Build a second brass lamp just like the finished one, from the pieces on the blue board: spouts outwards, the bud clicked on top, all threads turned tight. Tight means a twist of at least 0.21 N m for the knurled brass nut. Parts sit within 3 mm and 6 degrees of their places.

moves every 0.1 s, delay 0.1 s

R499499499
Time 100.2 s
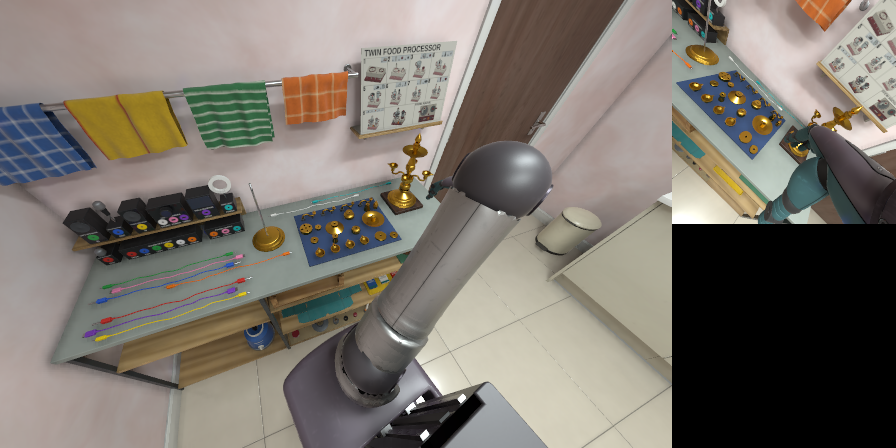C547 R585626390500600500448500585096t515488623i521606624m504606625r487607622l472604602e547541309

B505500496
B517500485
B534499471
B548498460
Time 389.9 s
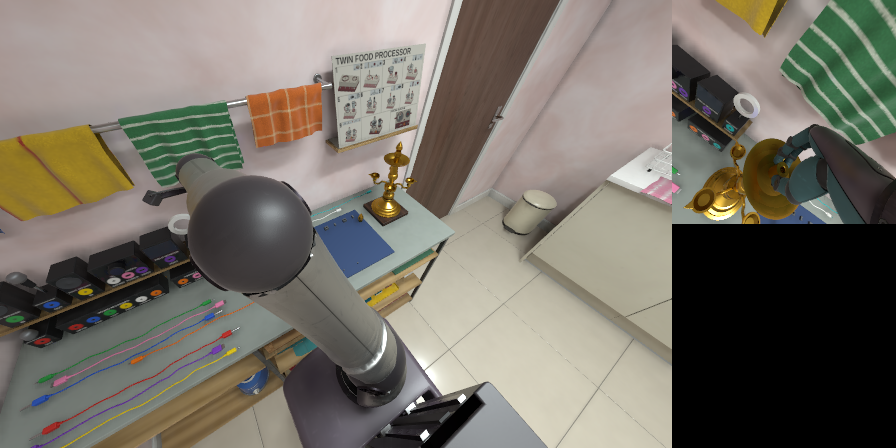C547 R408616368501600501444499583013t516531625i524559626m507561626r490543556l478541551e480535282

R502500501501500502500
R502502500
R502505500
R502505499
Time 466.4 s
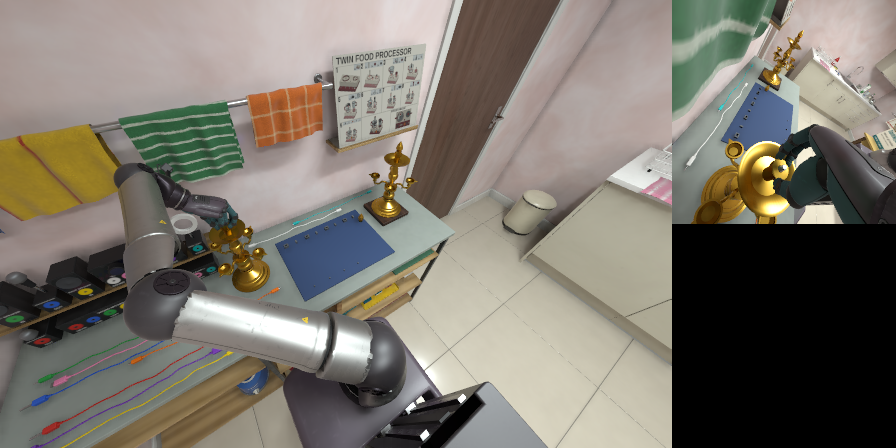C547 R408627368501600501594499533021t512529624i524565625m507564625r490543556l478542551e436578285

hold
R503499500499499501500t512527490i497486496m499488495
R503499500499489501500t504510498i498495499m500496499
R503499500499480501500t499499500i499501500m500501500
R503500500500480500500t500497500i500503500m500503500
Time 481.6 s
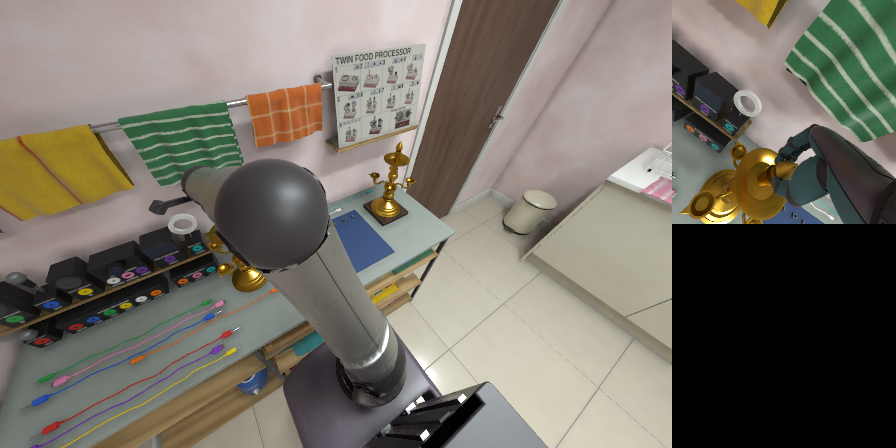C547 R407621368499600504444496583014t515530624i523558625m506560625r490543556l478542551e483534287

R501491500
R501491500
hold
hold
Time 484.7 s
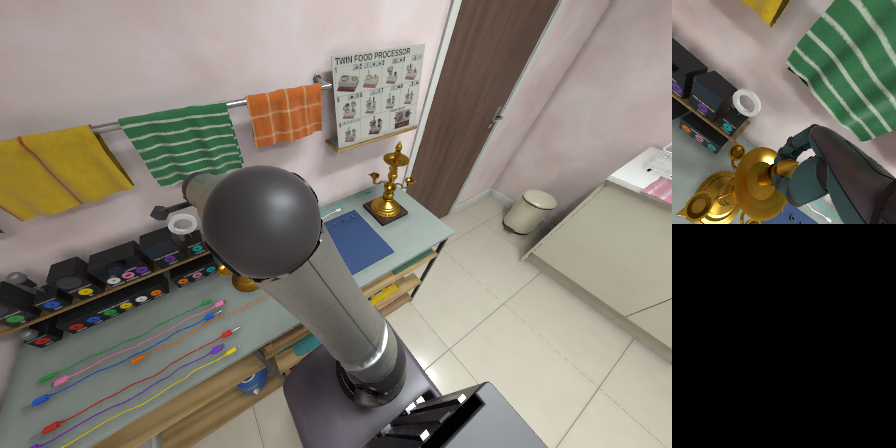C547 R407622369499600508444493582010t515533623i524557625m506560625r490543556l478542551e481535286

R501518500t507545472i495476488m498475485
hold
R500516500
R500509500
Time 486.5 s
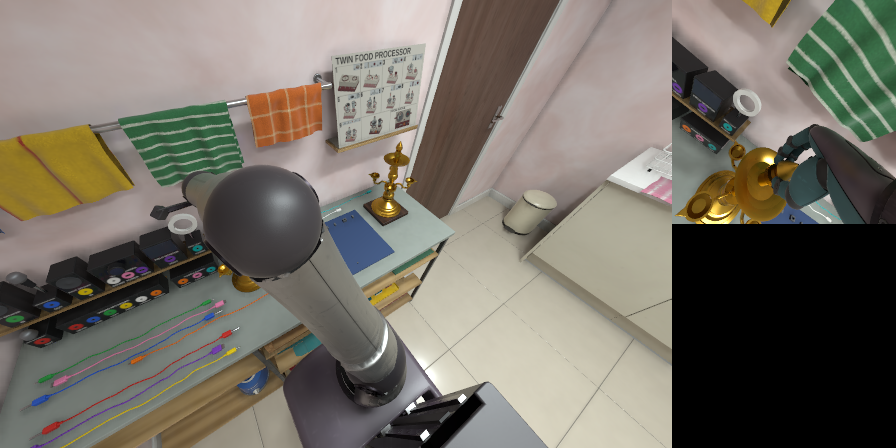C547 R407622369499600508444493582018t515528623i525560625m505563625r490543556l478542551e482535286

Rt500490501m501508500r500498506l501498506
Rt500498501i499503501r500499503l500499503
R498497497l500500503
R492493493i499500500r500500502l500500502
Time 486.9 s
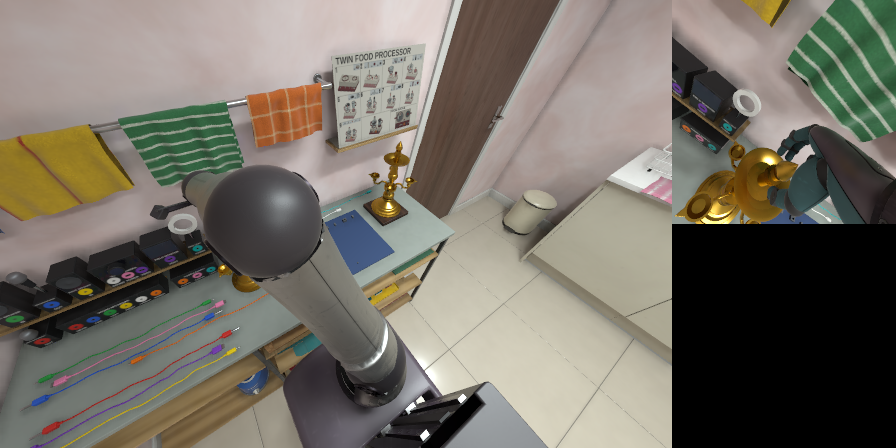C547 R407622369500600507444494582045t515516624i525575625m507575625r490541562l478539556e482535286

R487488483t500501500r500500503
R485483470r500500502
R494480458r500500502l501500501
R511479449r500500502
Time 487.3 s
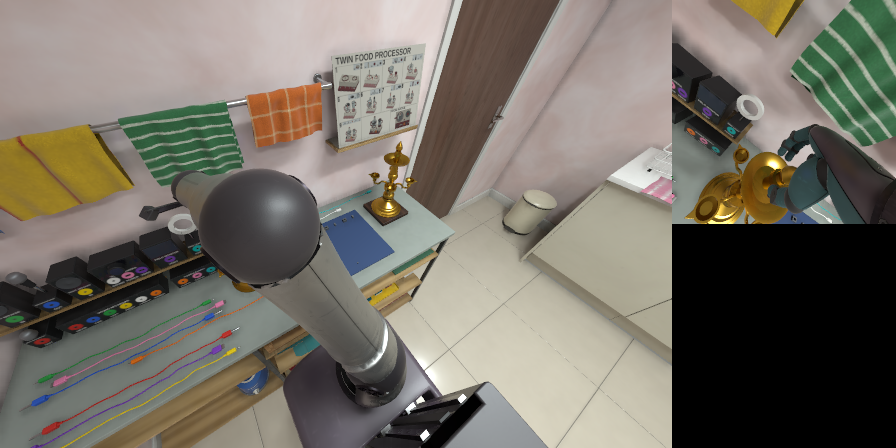C547 R404619365500600507444494582043t515518625i524575625m507575625r490541564l478539558e482535283

R528481447
R540484448r500499501l500500501
R546488453
R548492460
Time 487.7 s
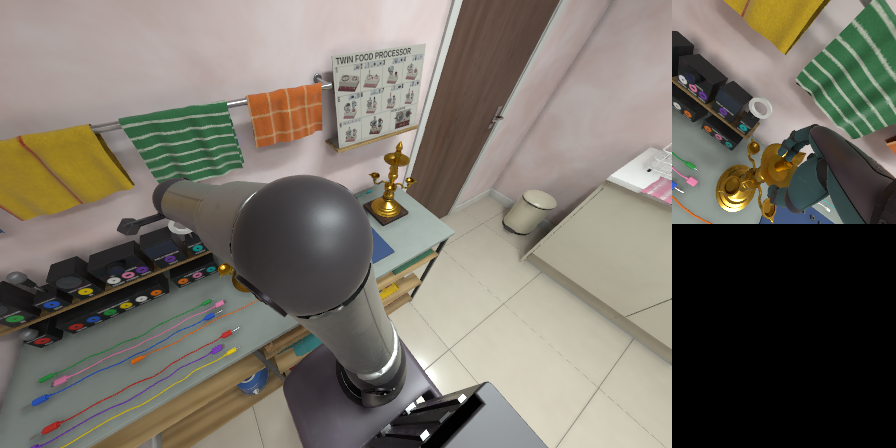C547 R410613348499600508444493582043t515518624i524575625m507575625r490540566l479539559e499529275

R546496468
R540499477
R530501485
hold
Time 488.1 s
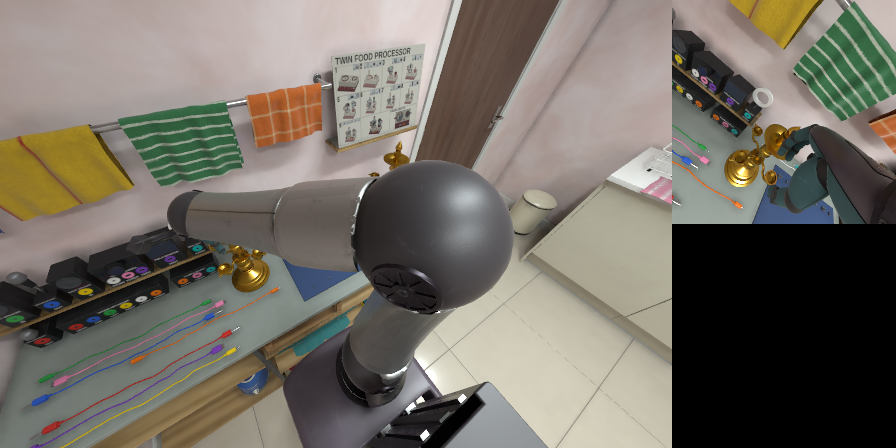C547 R422611339499600508444493582043t515518624i524575625m507575625r490540566l478539560e514528277

hold
hold
hold
hold
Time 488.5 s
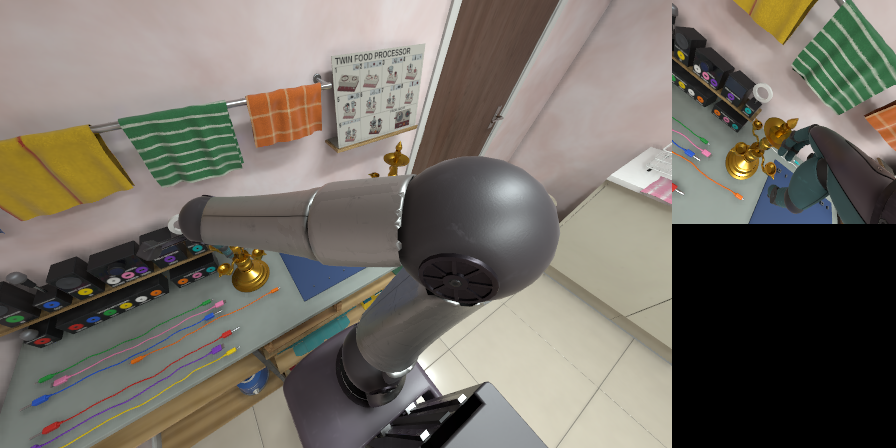C547 R427612337499600508444493582043t515518624i524575625m507575625r490540566l478539560e520528278

hold
hold
hold
hold
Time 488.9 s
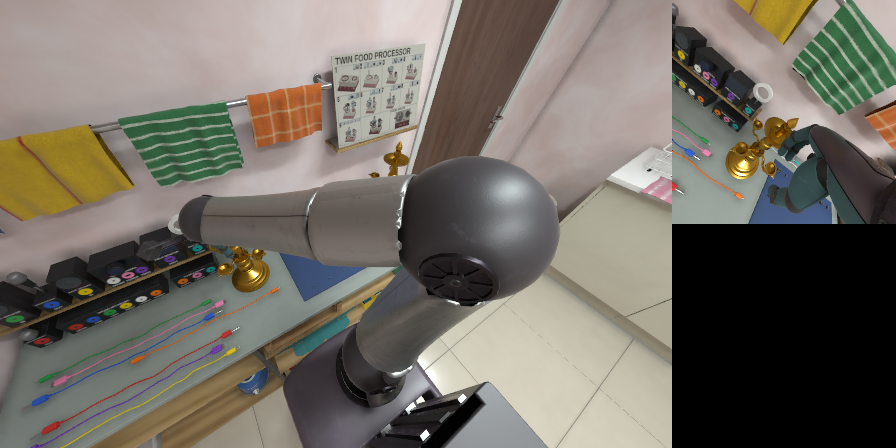C547 R427612337499600507444494582043t515518624i524575625m507575625r490540566l478539560e520528278

hold
hold
hold
hold
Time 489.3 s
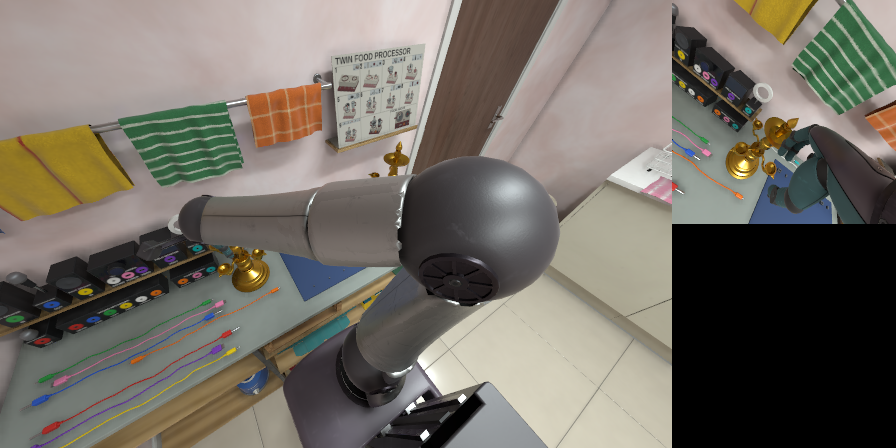C547 R427612337499600507444494582043t515518624i524575625m507575625r490540566l478539560e520528278

done
